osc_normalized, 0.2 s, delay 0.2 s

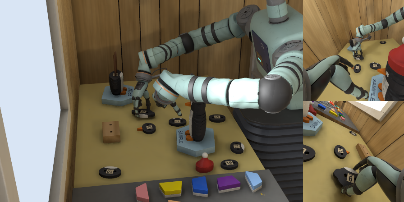R 566 -39 21, -13 11 -98, 66 75 0, 34, tips 13 7 105, 12 70 105, 6 37 57. L 491 197 152, -39 -32 -87, -64 77 0, 50, tips 13 3 104, 13 -82 105, 5 -37 62. Base. Camera 625 1424 805, -6 -89 -45, -100 8 -2

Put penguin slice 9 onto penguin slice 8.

[-0.054, -0.080, 0.052, -0.001, -0.003, 0.301, 0.51, 0.000, 0.000, 0.000, 0.000, 0.000, 0.000, 0.000, 0.000, -0.009, 0.000, 0.000, 0.000, 0.000, 0.000, 0.000, -0.25, 0.000, 0.000, 0.000, 0.000, 0.000, 0.000, 0.000, 0.000, 0.000, 0.000, 0.000, 0.000]
